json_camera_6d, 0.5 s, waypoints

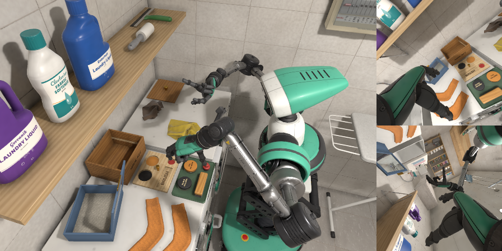R 6 -139 1013, -83 -3 -55, 33 78 -54, 96, tips 15 -12 123, 24 105 124, 6 106 125, -10 40 66, -21 39 60. L -3 115 871, 0 71 70, 96 20 -20, 96, tips 15 12 123, 24 -105 124, 6 -106 125, -10 -40 66, -21 -39 60. Base. Camera 1043, 0 -71 -70
{"right": {"position": [0.006, -0.139, 1.013], "rotation": [-0.444, 0.630, 0.637, 0.331, 0.776, -0.536], "gripper": 0.096, "thumb": [0.015, -0.012, 0.123], "index": [0.024, 0.105, 0.124], "middle": [0.006, 0.106, 0.125], "ring": [-0.010, 0.040, 0.066], "little": [-0.021, 0.039, 0.060]}, "left": {"position": [-0.003, 0.115, 0.871], "rotation": [0.282, -0.672, 0.685, 0.960, 0.196, -0.203], "gripper": 0.096, "thumb": [0.015, 0.012, 0.123], "index": [0.024, -0.105, 0.124], "middle": [0.006, -0.106, 0.125], "ring": [-0.010, -0.040, 0.066], "little": [-0.021, -0.039, 0.060]}, "base": [0.000, 0.000, 0.000]}

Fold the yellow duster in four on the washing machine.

{"right": {"position": [-0.071, -0.160, 1.182], "rotation": [0.265, 0.960, 0.089, -0.326, 0.177, -0.929], "gripper": 0.096, "thumb": [0.015, -0.012, 0.123], "index": [0.023, 0.106, 0.124], "middle": [0.006, 0.106, 0.125], "ring": [-0.010, 0.040, 0.066], "little": [-0.021, 0.039, 0.060]}, "left": {"position": [-0.003, 0.115, 0.871], "rotation": [0.282, -0.671, 0.685, 0.959, 0.196, -0.203], "gripper": 0.096, "thumb": [0.015, 0.012, 0.123], "index": [0.024, -0.106, 0.124], "middle": [0.005, -0.106, 0.125], "ring": [-0.010, -0.041, 0.067], "little": [-0.021, -0.039, 0.060]}, "base": [0.000, 0.000, 0.000]}
